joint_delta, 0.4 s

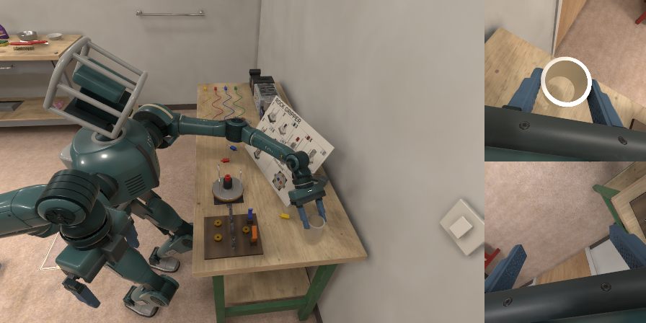R joints 6 131 22 100 -43 105 -157, 318 -361 332, 0 0 -100, 0 100 0, 110. L joints 87 17 -78 52 -86 54 -18, 707 44 113, 47 -52 -71, -75 -66 0, 57. Torso joints 246. Base. Camera 606 -522 820, -20 73 -66, 96 29 3

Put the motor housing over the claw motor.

L494618579639640664278490
